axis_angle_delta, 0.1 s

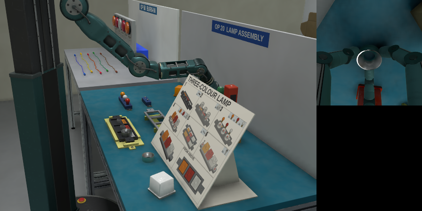R 582 276 20, 0 0 -100, -65 -76 0, 39, tips 0 -28 152, 24 14 152, -24 14 152. Base. Camera 762 -1213 608, -26 90 -35, 96 28 1

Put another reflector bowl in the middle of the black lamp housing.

position: 0.0 0.0 0.8; gripper: 4.0; thumb: 0.0 0.0 0.1; index: 0.0 0.0 0.1; middle: 0.0 0.0 0.1
